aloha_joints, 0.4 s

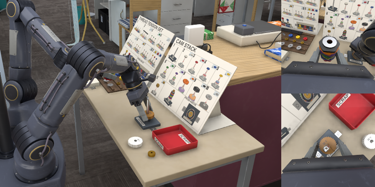R joints -13 34 18 94 -57 68 -84, 520 -120 45, 32 -28 -91, -66 -75 0, 65. L joints -42 13 15 122 -83 66 -72, 421 50 166, 85 16 -50, 18 -98 0, 47. Torso joints 391. Base. Camera 23 -1162 723, 36 81 -45, 92 -40 1
[-0.726, 0.220, 0.255, 2.137, -1.450, 1.151, -1.254, 0.43, -0.223, 0.587, 0.321, 1.645, -0.997, 1.178, -1.467, 0.59, 0.391, 0.000, 0.000, 0.000]

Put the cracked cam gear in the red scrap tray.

[-0.727, 0.219, 0.255, 2.137, -1.450, 1.151, -1.254, 0.34, -0.225, 0.582, 0.322, 1.645, -0.997, 1.179, -1.468, 0.41, 0.391, 0.000, 0.000, 0.000]
